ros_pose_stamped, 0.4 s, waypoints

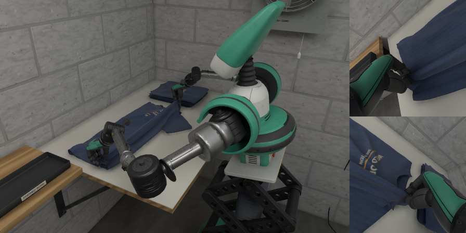R 527 -348 876, 3 1 -100, 99 -14 2, 0, tips 14 36 126, 21 45 124, 4 46 125, -13 47 121, -27 49 110. L 583 253 835, 2 -3 -100, -100 1 -2, 0, tips 17 -40 124, 21 -55 126, 5 -53 125, -13 -47 122, -28 -49 109. Base. Camera -141 969 1563, 41 -78 -47, -89 -47 1
right_pose: {position: {x: 0.5266, y: -0.3484, z: 0.8765}, orientation: {x: 0.754, y: 0.657, z: 0.014, w: 0.004}}
right_gripper: {position: 0.0000}
right_thumb: {thumb_x: 0.0142, thumb_y: 0.0358, thumb_z: 0.1255}
right_index: {index_x: 0.0207, index_y: 0.0455, index_z: 0.1239}
right_middle: {middle_x: 0.0041, middle_y: 0.0458, middle_z: 0.1252}
right_ring: {ring_x: -0.0128, ring_y: 0.0471, ring_z: 0.1213}
right_little: {little_x: -0.0274, little_y: 0.0489, little_z: 0.1097}
left_pose: {position: {x: 0.5833, y: 0.2530, z: 0.8348}, orientation: {x: 0.704, y: -0.710, z: 0.019, w: 0.005}}
left_gripper: {position: 0.0000}
left_thumb: {thumb_x: 0.0168, thumb_y: -0.0402, thumb_z: 0.1235}
left_index: {index_x: 0.0209, index_y: -0.0553, index_z: 0.1261}
left_middle: {middle_x: 0.0048, middle_y: -0.0529, middle_z: 0.1254}
left_ring: {ring_x: -0.0128, ring_y: -0.0472, ring_z: 0.1216}
left_little: {little_x: -0.0276, little_y: -0.0490, little_z: 0.1091}
base: {forward: 0.0000, left: 0.0000, turn_left: 0.000}

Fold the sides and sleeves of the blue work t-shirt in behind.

right_pose: {position: {x: 0.5250, y: -0.3478, z: 0.8936}, orientation: {x: 0.754, y: 0.657, z: 0.013, w: 0.006}}
right_thumb: {thumb_x: 0.0213, thumb_y: 0.0814, thumb_z: 0.0996}
right_index: {index_x: 0.0183, index_y: 0.0260, index_z: 0.1130}
right_middle: {middle_x: 0.0047, middle_y: 0.0359, middle_z: 0.1187}
right_ring: {ring_x: -0.0128, ring_y: 0.0469, ring_z: 0.1212}
right_little: {little_x: -0.0272, little_y: 0.0497, little_z: 0.1097}
left_pose: {position: {x: 0.5817, y: 0.2545, z: 0.8352}, orientation: {x: 0.704, y: -0.710, z: 0.021, w: 0.005}}
left_thumb: {thumb_x: 0.0207, thumb_y: -0.0782, thumb_z: 0.1014}
left_index: {index_x: 0.0193, index_y: -0.0312, index_z: 0.1139}
left_middle: {middle_x: 0.0051, middle_y: -0.0416, middle_z: 0.1196}
left_ring: {ring_x: -0.0128, ring_y: -0.0471, ring_z: 0.1217}
